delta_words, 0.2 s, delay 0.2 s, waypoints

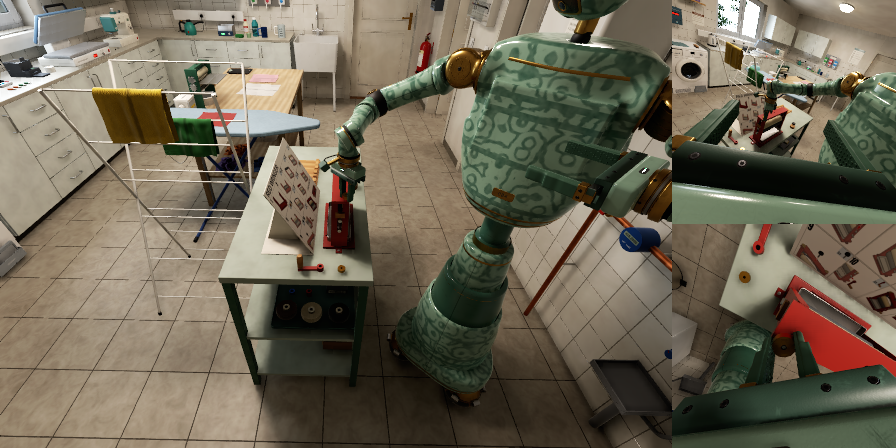R 47 600 871, 0 100 -1, -68 0 74, 25. L 361 241 462, -58 7 81, 81 -9 58, 110. Base. Camera 834, 1 64 77, 100 -2 0

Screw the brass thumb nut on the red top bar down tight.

R left 1 down 2 cw 40 close 25 L left 1 tipaway 0 B500500500
